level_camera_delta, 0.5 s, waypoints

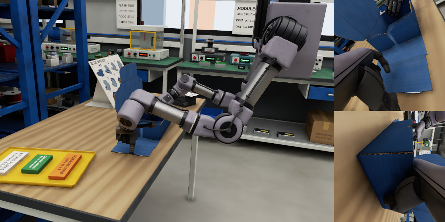R -57 469 1382, -70 70 14, -25 -6 -97, 3, tips 13 38 123, 21 56 124, 5 57 125, -12 59 121, -32 64 109. L -123 478 996, -3 99 10, 23 10 -97, 28, tips 16 -17 108, 24 -76 110, 5 -43 75, -11 -40 66, -27 -38 59. Base. Camera 498, 1 30 95, 100 -4 0

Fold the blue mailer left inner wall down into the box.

R503514500501499502497t508539477i498480490m500487494r501495498l500500500 L501516501500500500499t500500500i500499500m500500500r500500500l500500500 B500500500
